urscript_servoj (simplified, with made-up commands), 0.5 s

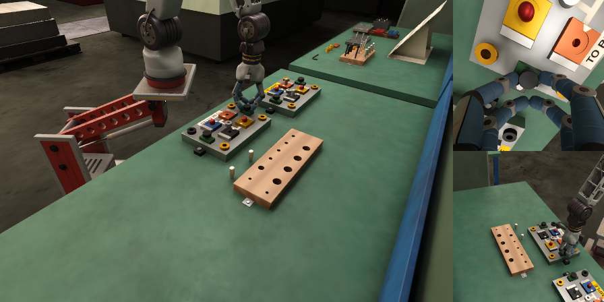R joints 32 21 132 0 28 156, 615 -213 59, -1 0 -100, -99 14 1, 25, tips 18 -20 147, 18 21 147, -18 8 142, -18 -7 142. Torso joints 414. Base. Camera 553 -1070 503, -1 79 -61, 100 3 2
servoj([0.5665, 0.3676, 2.2952, 0.0009, 0.4855, 2.7176])
rq_move(204)
set_thumb([0.018, -0.020, 0.147])
set_index([0.018, 0.021, 0.147])
set_middle([-0.018, 0.008, 0.142])
set_ring([-0.018, -0.007, 0.142])
set_torso([0.414])
set_base([0.000, 0.000, 0.0000])

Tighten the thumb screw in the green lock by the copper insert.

servoj([0.6093, 0.3523, 2.3241, 0.0061, 0.4714, 1.5292])
rq_move(177)
set_thumb([0.018, -0.027, 0.147])
set_index([0.018, 0.027, 0.147])
set_middle([-0.018, 0.022, 0.146])
set_ring([-0.018, -0.023, 0.145])
set_base([0.000, 0.000, -0.0001])
